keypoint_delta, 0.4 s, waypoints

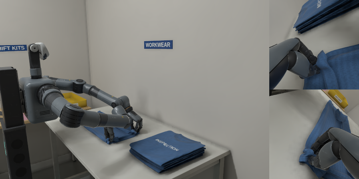R -171 586 1296, 0 100 -1, -56 1 83, 4, tips 16 34 123, 24 56 124, 6 53 125, -13 50 121. L -9 585 1421, 0 100 -2, -87 1 49, 1, tips 16 -34 125, 24 -51 125, 6 -52 124, -13 -49 122. Base. Camera 1405, -1 20 98, 100 3 0

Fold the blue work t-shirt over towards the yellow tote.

R500498499497499503502499496t505529488i499485494m500490495r500498499 L503498502503499497495499502t504466485i498520491m500509495r500500499 B500500500
